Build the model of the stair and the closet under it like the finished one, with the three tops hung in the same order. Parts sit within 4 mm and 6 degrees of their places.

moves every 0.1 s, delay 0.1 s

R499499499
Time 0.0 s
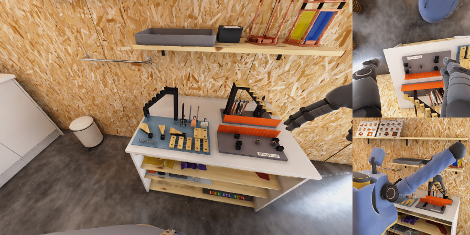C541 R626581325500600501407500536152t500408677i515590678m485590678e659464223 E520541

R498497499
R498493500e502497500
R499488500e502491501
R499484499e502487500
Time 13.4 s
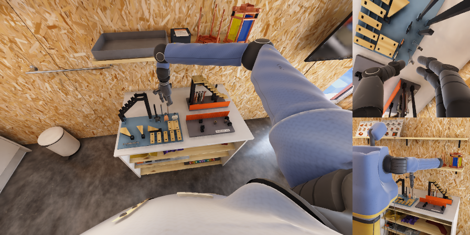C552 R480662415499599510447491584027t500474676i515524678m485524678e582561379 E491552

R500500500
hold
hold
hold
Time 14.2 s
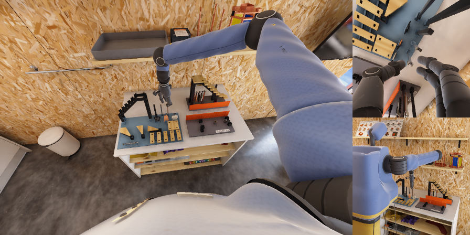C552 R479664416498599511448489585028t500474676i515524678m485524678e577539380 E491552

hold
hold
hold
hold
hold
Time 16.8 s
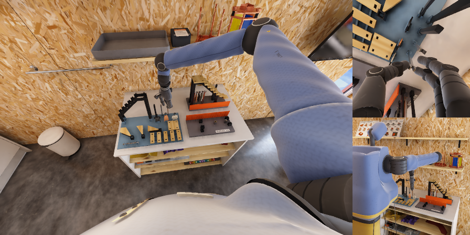C552 R480671416499599511447490584014t500484674i515524678m485518676e576545380 E491552

hold
Rm500491496
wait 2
R499497499
R499496499
R499495499e499496500
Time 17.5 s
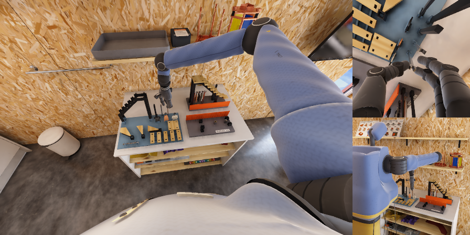C552 R480671416499599511447490584014t500485674i515524678m485518676e576544380 E491552

R499493499
R499492499
R500492499
R500493499
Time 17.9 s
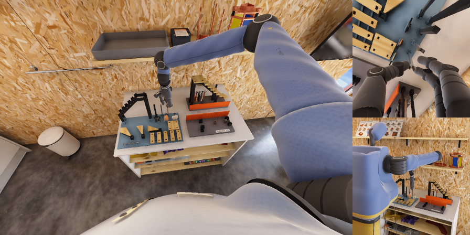C552 R480669416499599511447490584014t500485674i515524678m485518676e576542380 E491552

R499493499
R499493499
R499493499
R499494498
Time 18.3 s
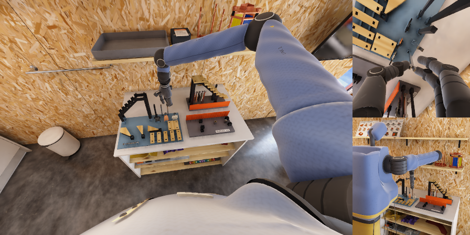C552 R480666416499599511447490584014t500485674i515524678m485518676e577541380 E491552

hold
hold
R499499499
hold
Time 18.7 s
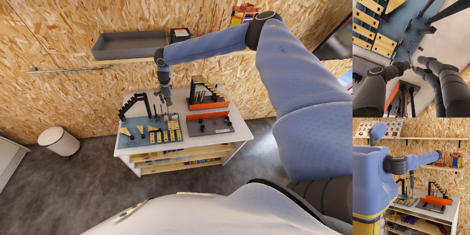C552 R480665416499599511447490584014t500485674i515524678m485518675e577540380 E491552

R500495499
R503486498
R510478497
R520475495e522484494
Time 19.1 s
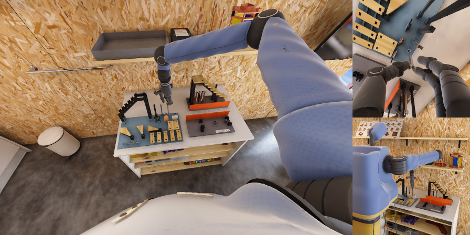C552 R481662416499599511447490584014t500485674i515524678m485518675e578539379 E491552

R531476494
R541479493
R548483492
R551489491e546494484
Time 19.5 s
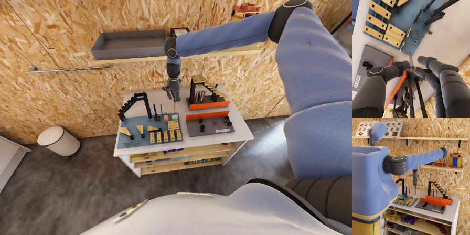C552 R497652414498599511447490584014t500485674i515524678m485518675e592532375 E491552

R551492491e545493482
R551493491
R550495490
R551496491e545501476
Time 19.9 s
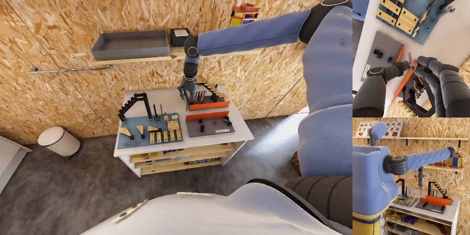C552 R520649410498599511447490584014t500485674i515524678m485518675e614529367 E491552

R552498491e544501474
R551499491e544502472
R551500490500499499500
R551500491
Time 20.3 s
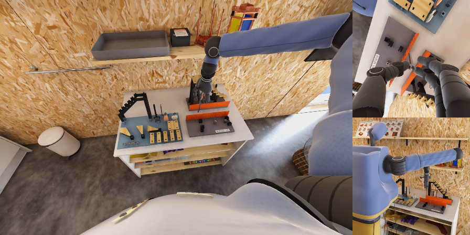C552 R543649406498599511446490584014t500485674i515524678m485518675e634529355 E491552

R551501491
R551502491e537506467
R551503491e535506466
R550504491e534510465
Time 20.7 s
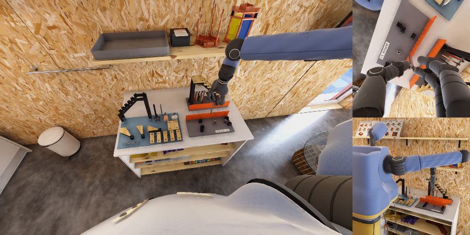C552 R566651402499599511446490583014t500485674i515524678m485518675e651532340 E491552

R549506491e533512464
R547509491500500500500e528510466
R540510492
R529510495
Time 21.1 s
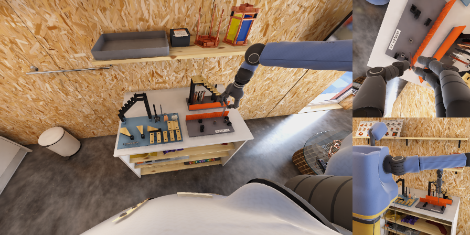C552 R588655398498599511446490583014t500485674i515524678m485518675e665536324 E491552

R517510497
R507507498
R502504498
hold
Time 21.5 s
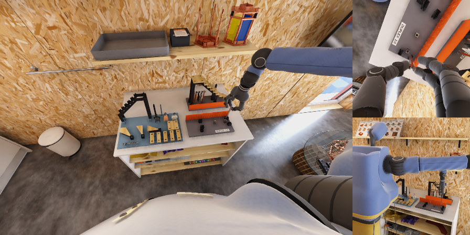C552 R595659398498599511446490583014t500485674i515524678m485518675e670539318 E491552

hold
hold
hold
hold
hold
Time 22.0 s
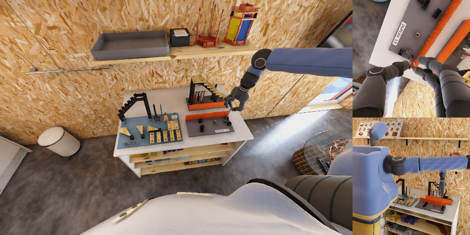C552 R595659398499599511446490583014t500485674i515524678m485518675e670540318 E491552

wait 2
R499500497
R500502496
R500503496
R500503496
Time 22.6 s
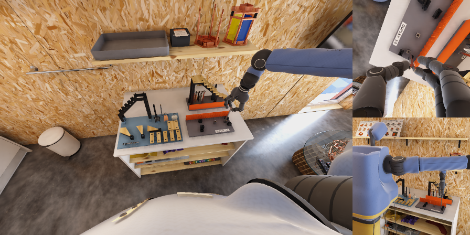C552 R595660397499599511446490583014t500485674i515524678m485518675e670540318 E491552

R500503496
R500503498
R499504499
R499504499500499500500
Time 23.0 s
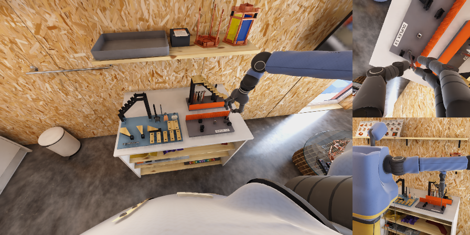C552 R595662396499599511446490583014t500485674i515524678m485518675e670541317 E491552

R499503499
R499503499
R499503499499499500500
R499504500
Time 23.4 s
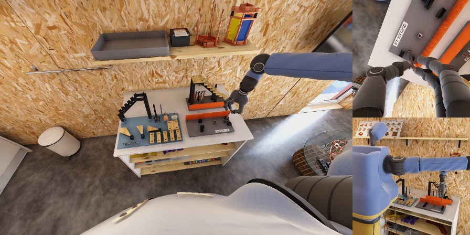C552 R595665396499599511445490583014t500485674i515524678m485518675e670542318 E491552

R499504500
R500503500500499500500
R500502499
R499503499
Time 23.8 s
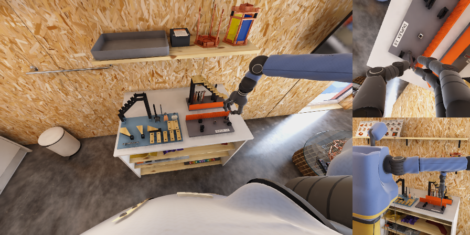C552 R595667396498600510444491582014t500485674i515524678m485518675e669542319 E491552

R499504499500499500500e498498503
R499504500499499500500e497499504
R499502500
hold
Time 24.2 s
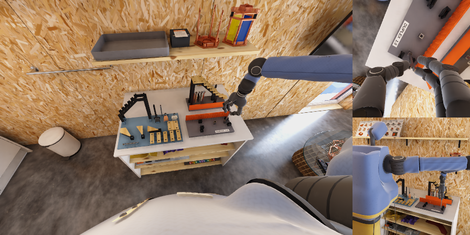C552 R595670397498600509443491582014t500485674i515524678m485518675e668542320 E491552

R499499499
hold
hold
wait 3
Rt500494500m500504499
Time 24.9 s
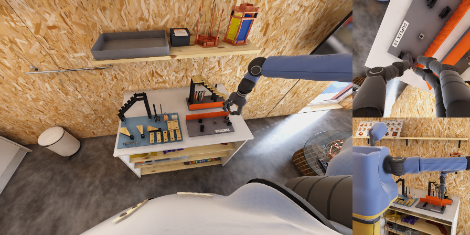C552 R595669397498600509443492582014t500485674i515524678m485518675e668542321 E491552

Rt500496499
Rt500496498
Rt500494500m500505500
Rt500493502m500507502
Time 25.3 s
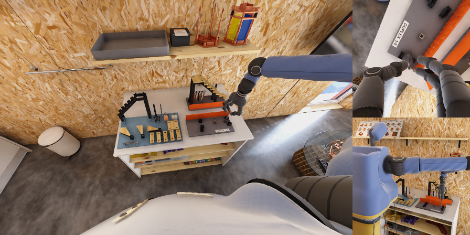C552 R595670397498600509443492582020t500481673i515524678m485522674e668542320 E491552

Rt500494503m500503502
Rt500496502
Rm500499501
Rt500498501m500500501
Rt500499501m500501502
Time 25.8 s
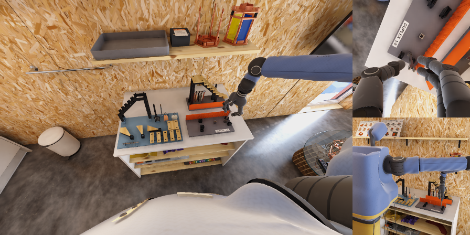C552 R595670397498600509443492582029t500473676i515524678m485526677e668542320 E491552

hold
hold
R499488499t500502500m500498500
R498479499t500503499i500498499
R493478499t500501500i500500501m500499500
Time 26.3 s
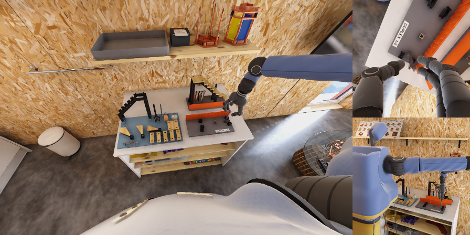C552 R595668397498600509443492582030t500473677i515524678m485527678e669541320 E491552

R486481500i500501500m500499500
R472484503i500501500
R459487505e478490528
R452490506
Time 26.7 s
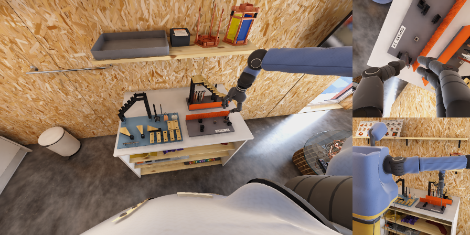C552 R589660398498600509443491582029t500474676i515524678m485525678e666539323 E491552

R449491505
R449493504
R449494505501500500500e467493533
R448495505
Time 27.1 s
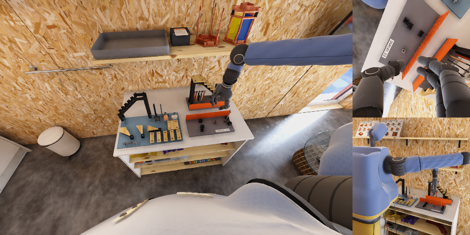C552 R567656400498600509443492582029t500474676i515524678m485525678e654535338 E491552

R448496505
R448498505500501500500
R449498506e461499529
R449498506e460497527
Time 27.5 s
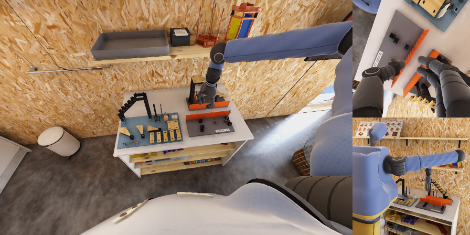C552 R545655404499600509443492582029t500474676i515524678m485525678e637533353 E491552

R448497505e460500525
R448498504e460502523
R449499506501501500500e458503522
R449500506e456504521
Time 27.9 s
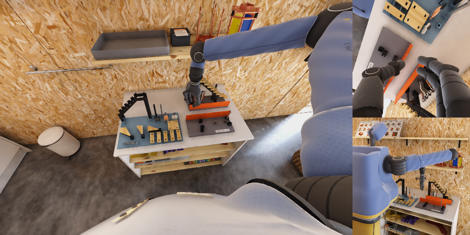C552 R522655407499600509444492582029t500474676i515524678m485525678e617532365 E491552

R448501505e456505519
R448501505501500501500e457504516
R448502505
R449502505
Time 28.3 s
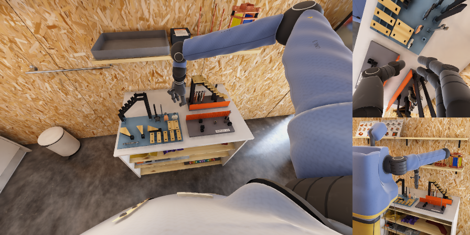C552 R499656410499600510445491583029t500474676i515524678m485525678e597533374 E491552

R450504505501500500500e454508512
R452506505e454509510
R456508504e460509507
R468510502
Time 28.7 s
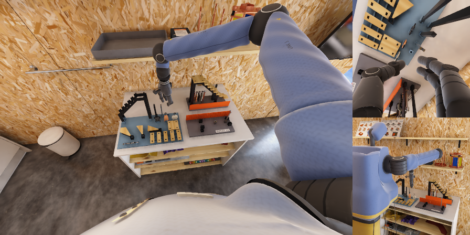C552 R478659413499600510445491583029t500474676i515524678m485525678e576536380 E491552

R480508502
R489506501
R495505499
hold
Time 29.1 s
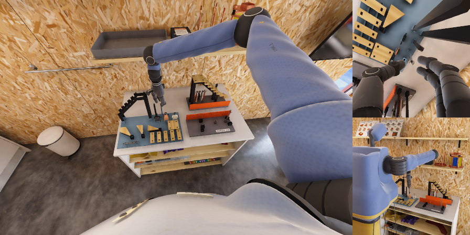C552 R468662414499599510445491583029t500474676i515524678m485525678e566538381 E491552

hold
hold
R499499499
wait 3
R499506499501501500500
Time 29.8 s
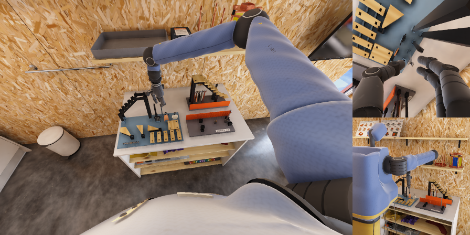C552 R467663414499599510445491583029t500474676i515524678m485525678e566539381 E491552

R499512500501502501500
R499513500
R500511499
R499507499
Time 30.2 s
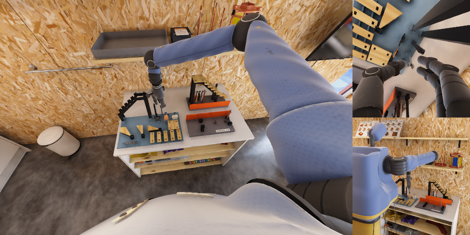C552 R467667415498599511446490584029t500474676i515524678m485525678e566542381 E491552

R499503499
hold
hold
hold
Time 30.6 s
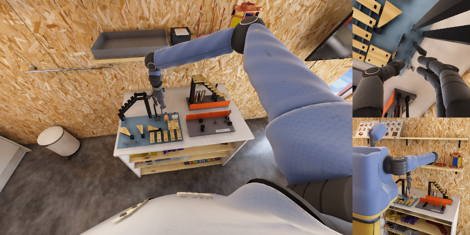C552 R467670415498599511446490584029t500474676i515524678m485525678e566544381 E491552

Rt500509499m500492498
Rt500511497m500491497
Rt500511497m500491497
Rt500510497m500491497
Rt500510497m500491497
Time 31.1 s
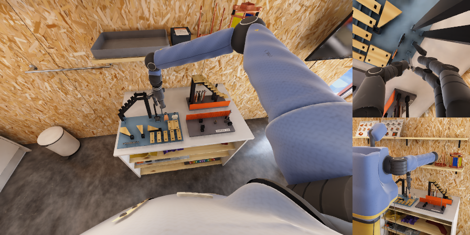C552 R467670415498599511446490584016t500483675i515524678m485518676e566544381 E491552

hold
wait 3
Rt500506498
R499497499
R499494499
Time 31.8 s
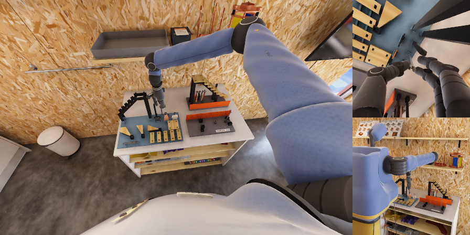C552 R467670415498599511446490584014t500485674i515524678m485519676e566544381 E491552

R499493499e499494500
R499493499e499495500
R499493499
R500493498
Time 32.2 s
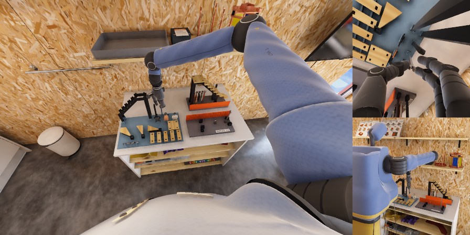C552 R467669415498599511446489584014t500485675i515524678m485519676e566542381 E491552

R500492499
R499493499
R499493499
R499494499
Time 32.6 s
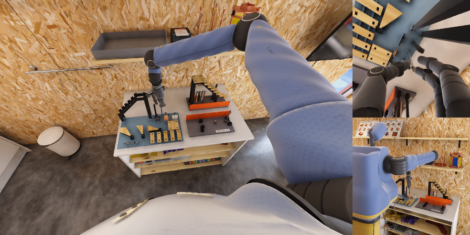C552 R467666415498599511446489584014t500485675i515524678m485519676e566541381 E491552

hold
hold
R502488498
R507476497
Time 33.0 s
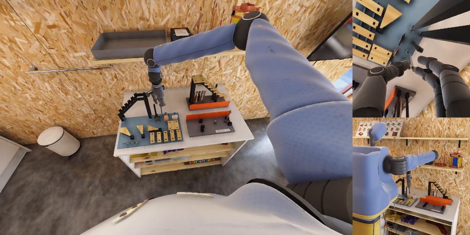C552 R467665415498599511446489584014t500485675i515524678m485518676e566540381 E491552

R516469495
R525467494e524480495
R535468493e532476492
R541472492e535466488
